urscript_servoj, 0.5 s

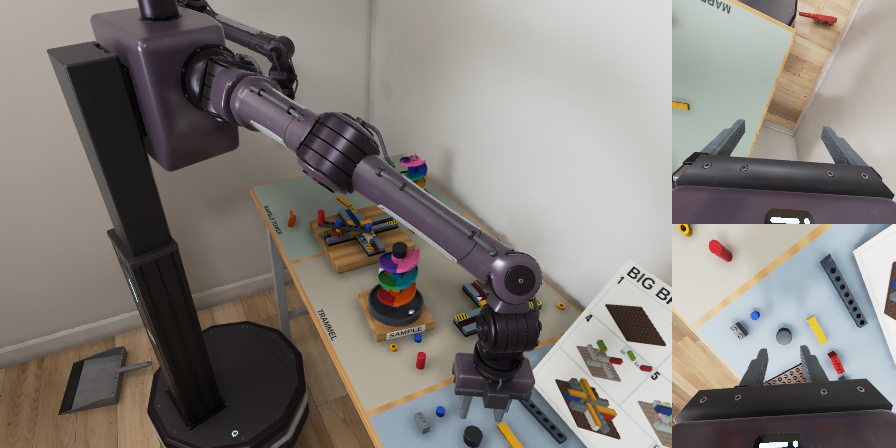R joints 68 94 -116 47 -52 31 -171, 159 -777 91, -1 1 -100, 71 -71 -1, 46. L joints 92 47 -111 101 -70 -2 144, 460 219 131, 0 0 -100, 0 100 0, 110. Torso joints 791. Base. Camera -289 -963 797, 50 63 -59, 77 -64 -2
servoj([1.1888, 1.6453, -2.0203, 0.8283, -0.9148, 0.5477, -2.9903]) # right
rq_move(149) # right
servoj([1.6073, 0.8159, -1.9412, 1.7702, -1.2262, -0.0422, 2.5141]) # left
rq_move(0) # left
set_torso([0.791])
set_base([0.000, 0.000, 0.0000])

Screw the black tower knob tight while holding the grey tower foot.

servoj([0.9812, 1.5025, -2.2138, 0.7826, -0.4457, 0.6968, -2.6088]) # right
servoj([1.6074, 0.8173, -1.9412, 1.7720, -1.2261, -0.0429, 2.5144]) # left
set_base([0.000, 0.000, -0.0001])
